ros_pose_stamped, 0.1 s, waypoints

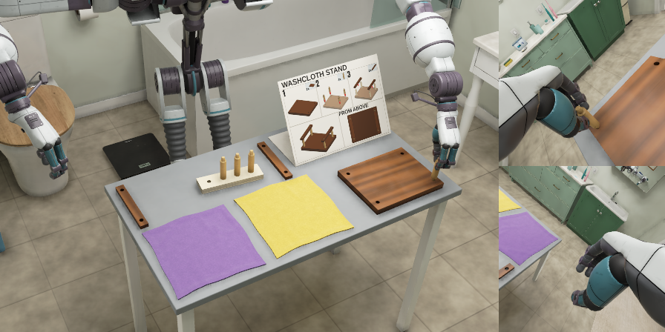R 578 -554 1119, 0 1 -100, 92 39 0, 40, tips 21 28 153, 34 88 155, 9 89 154. L 656 643 907, 0 0 -100, -99 14 0, 9, tips 22 -44 153, 33 -77 155, 9 -69 154. Base. Camera 1981 -495 2221, -72 26 -64, 32 95 2
right_pose: {position: {x: 0.5781, y: -0.5542, z: 1.1187}, orientation: {x: -0.552, y: -0.834, z: -0.002, w: 0.003}}
right_gripper: {position: 0.0398}
right_thumb: {thumb_x: 0.0214, thumb_y: 0.0280, thumb_z: 0.1532}
right_index: {index_x: 0.0336, index_y: 0.0878, index_z: 0.1547}
right_middle: {middle_x: 0.0089, middle_y: 0.0887, middle_z: 0.1541}
left_pose: {position: {x: 0.6562, y: 0.6427, z: 0.9074}, orientation: {x: 0.657, y: -0.754, z: 0.002, w: 0.000}}
left_gripper: {position: 0.0089}
left_thumb: {thumb_x: 0.0217, thumb_y: -0.0439, thumb_z: 0.1528}
left_index: {index_x: 0.0335, index_y: -0.0771, index_z: 0.1548}
left_middle: {middle_x: 0.0091, middle_y: -0.0694, middle_z: 0.1538}
base: {forward: 0.0000, left: 0.0000, turn_left: 0.000}

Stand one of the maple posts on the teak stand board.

right_pose: {position: {x: 0.5782, y: -0.5542, z: 1.1186}, orientation: {x: -0.552, y: -0.834, z: -0.002, w: 0.003}}
right_thumb: {thumb_x: 0.0215, thumb_y: 0.0278, thumb_z: 0.1532}
right_index: {index_x: 0.0338, index_y: 0.0880, index_z: 0.1539}
right_middle: {middle_x: 0.0097, middle_y: 0.0886, middle_z: 0.1545}
left_pose: {position: {x: 0.6554, y: 0.6432, z: 0.9044}, orientation: {x: 0.657, y: -0.754, z: 0.002, w: 0.000}}
left_gripper: {position: 0.0000}
left_thumb: {thumb_x: 0.0244, thumb_y: -0.0560, thumb_z: 0.1495}
left_index: {index_x: 0.0314, index_y: -0.0659, index_z: 0.1515}
left_middle: {middle_x: 0.0094, middle_y: -0.0690, middle_z: 0.1537}
base: {forward: 0.0001, left: 0.0001, turn_left: 0.000}
